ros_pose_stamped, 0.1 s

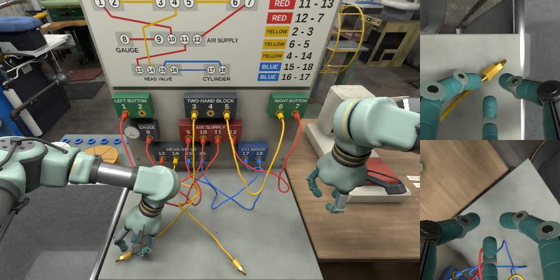R 404 -291 1099, 4 -13 -99, -33 93 -14, 28, tips 0 -22 147, 19 11 147, -19 11 147. L 360 220 929, -25 44 -86, -43 75 50, 24, tips 0 21 146, 18 -10 146, -17 -10 146. Base. Head 0 40. Camera 111 -1 1534, 76 0 -65, 0 -100 0
right_pose: {position: {x: 0.4043, y: -0.2909, z: 1.0992}, orientation: {x: -0.171, y: 0.983, z: -0.068, w: 0.011}}
right_gripper: {position: 0.0275}
right_thumb: {thumb_x: 0.0000, thumb_y: -0.0220, thumb_z: 0.1465}
right_index: {index_x: 0.0188, index_y: 0.0108, index_z: 0.1467}
right_middle: {middle_x: -0.0188, middle_y: 0.0106, middle_z: 0.1469}
left_pose: {position: {x: 0.3601, y: 0.2196, z: 0.9286}, orientation: {x: 0.249, y: -0.932, z: -0.253, w: 0.068}}
left_gripper: {position: 0.0243}
left_thumb: {thumb_x: 0.0000, thumb_y: 0.0206, thumb_z: 0.1462}
left_index: {index_x: 0.0175, index_y: -0.0100, index_z: 0.1460}
left_middle: {middle_x: -0.0170, middle_y: -0.0101, middle_z: 0.1461}
base: {forward: 0.0000, left: 0.0000, turn_left: 0.000}
head: {pan: 0.002, tilt: 0.703}

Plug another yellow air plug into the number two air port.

right_pose: {position: {x: 0.4045, y: -0.2910, z: 1.0990}, orientation: {x: -0.171, y: 0.983, z: -0.068, w: 0.011}}
right_gripper: {position: 0.0277}
right_thumb: {thumb_x: 0.0000, thumb_y: -0.0221, thumb_z: 0.1466}
right_index: {index_x: 0.0189, index_y: 0.0111, index_z: 0.1468}
right_middle: {middle_x: -0.0193, middle_y: 0.0112, middle_z: 0.1471}
left_pose: {position: {x: 0.3527, y: 0.2357, z: 0.9121}, orientation: {x: 0.250, y: -0.919, z: -0.294, w: 0.080}}
left_gripper: {position: 0.0146}
left_thumb: {thumb_x: 0.0000, thumb_y: 0.0156, thumb_z: 0.1442}
left_index: {index_x: 0.0115, index_y: -0.0070, index_z: 0.1430}
left_middle: {middle_x: -0.0110, middle_y: -0.0060, middle_z: 0.1431}
base: {forward: 0.0001, left: 0.0000, turn_left: 0.000}
